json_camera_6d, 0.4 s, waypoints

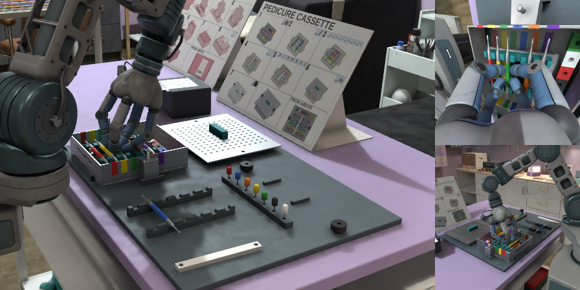R -207 -3 1251, -37 92 16, 91 39 -12, 20, tips 0 -19 158, 20 0 158, 0 19 157, -19 0 158. Base. Camera 544, 2 -92 -39
{"arm": {"position": [-0.207, -0.003, 1.251], "rotation": [0.174, -0.100, 0.980, 0.913, 0.390, -0.122], "gripper": 0.020, "thumb": [0.000, -0.019, 0.158], "index": [0.020, 0.000, 0.158], "middle": [0.000, 0.019, 0.157], "ring": [-0.019, 0.000, 0.158]}, "base": [0.000, 0.000, 0.000]}

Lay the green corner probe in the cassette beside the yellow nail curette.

{"arm": {"position": [-0.201, -0.017, 1.241], "rotation": [0.177, -0.108, 0.978, 0.916, 0.382, -0.123], "gripper": 0.021, "thumb": [0.000, -0.020, 0.158], "index": [0.020, 0.000, 0.158], "middle": [0.000, 0.020, 0.157], "ring": [-0.019, 0.000, 0.158]}, "base": [0.000, 0.000, 0.000]}
